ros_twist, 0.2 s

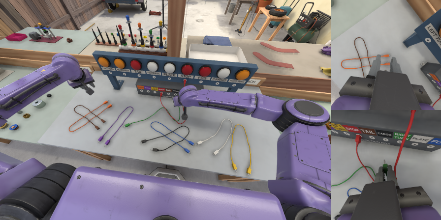R 541 -20 83, 47 17 -87, 33 -94 -1, 12. L 516 484 192, 39 32 -87, 64 -77 0, 30. Base. Head 7 56. Camera 121 9 623, 55 7 -83, 12 -99 0

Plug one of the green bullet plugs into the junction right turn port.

right_twist: {linear: {x: 0.120, y: -0.055, z: -0.048}, angular: {x: 0.04, y: 0.00, z: -0.71}}
right_gripper: {position: 0.000}
left_twist: {linear: {x: 0.000, y: 0.000, z: 0.000}, angular: {x: 0.00, y: 0.00, z: 0.00}}
left_gripper: {position: 0.030}
cmd_vel: {linear: {x: 0.000, y: 0.000}, angular: {z: 0.00}}
head: {pan: 0.00, tilt: 0.00}
